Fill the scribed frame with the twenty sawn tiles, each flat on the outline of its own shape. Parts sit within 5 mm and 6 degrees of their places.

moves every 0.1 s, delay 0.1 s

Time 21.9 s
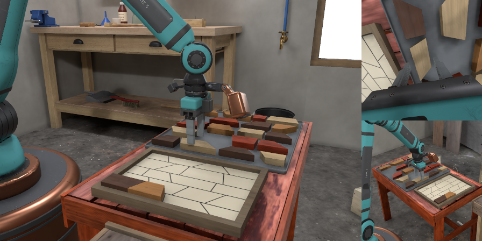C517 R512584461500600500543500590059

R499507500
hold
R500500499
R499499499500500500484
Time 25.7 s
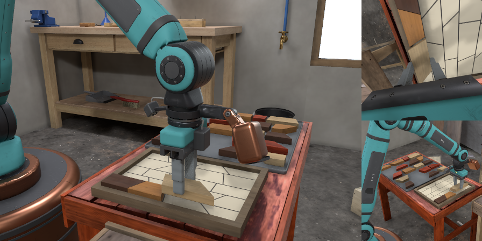C517 R504578385500600500543500590042

hold
hold
R500499501
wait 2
R500501500
R500505500
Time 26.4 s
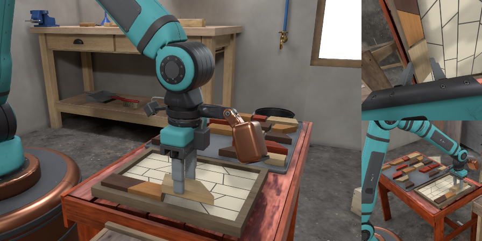C517 R504578386500600500543500590042

R500511500
R499515501
R498515500
R497513500
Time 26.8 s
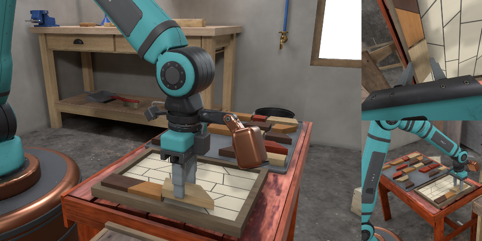C517 R504582386500600500543500590042

R496508499
hold
hold
hold
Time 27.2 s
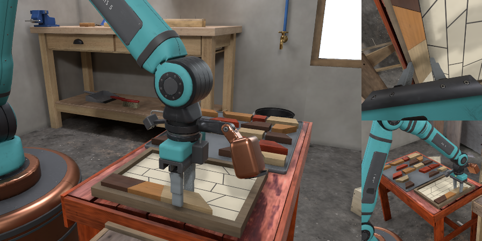C517 R503585385500600500543500590042

hold
R499499501
hold
R499500501
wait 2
R499500500500500500510
R499500500500500500508
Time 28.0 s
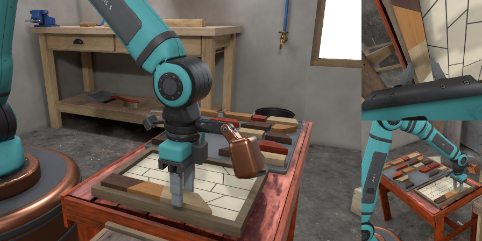C517 R503585385500600500543500590043

hold
hold
R500495501
R500489501
R502482504500496500509
